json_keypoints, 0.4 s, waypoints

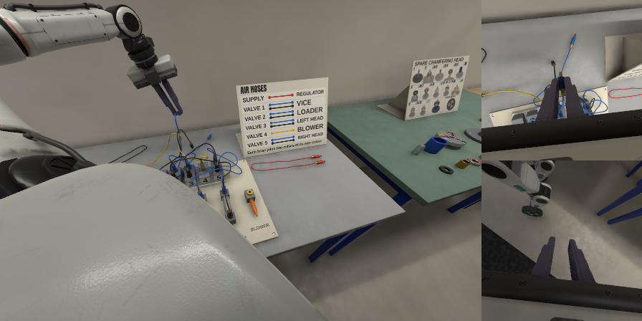R 270 -462 195, 0 34 -94, 100 0 0, 27. L 350 614 218, 24 -3 -97, 84 -49 22, 12. Base. Head 45 45. Camera 127 57 509, 50 50 -71, 71 -71 0
{"right": {"points": [269.8, -502.3, 308.3, 246.7, -461.5, 195.4, 293.5, -461.5, 195.5]}, "left": {"points": [321.7, 618.1, 334.2, 364.0, 606.6, 221.3, 336.6, 622.3, 214.1]}, "base": [0.0, 0.0, 0.000], "head": [0.785, 0.787]}

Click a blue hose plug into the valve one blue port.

{"left": {"points": [250.8, 616.0, 326.8, 262.0, 563.6, 218.9, 243.4, 570.2, 215.6]}, "base": [0.1, 0.0, 0.000]}
